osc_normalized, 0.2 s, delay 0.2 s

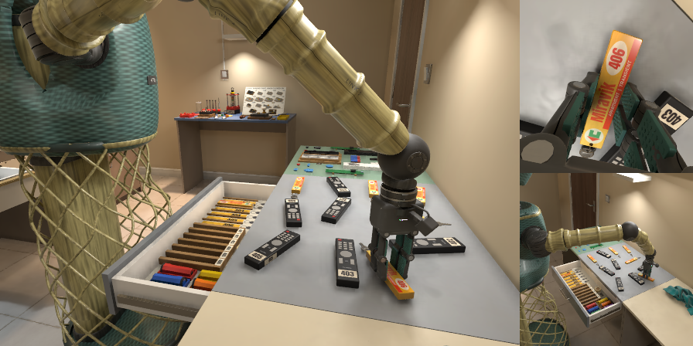R 868 -433 833, 0 0 -100, -98 -22 0, 30. Base. Camera 677 -1004 1214, -12 94 -31, 99 12 -1

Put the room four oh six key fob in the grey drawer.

[-0.071, 0.089, 0.206, 0.001, -0.006, 0.126, 0.63, 0.000, 0.000, 0.000]
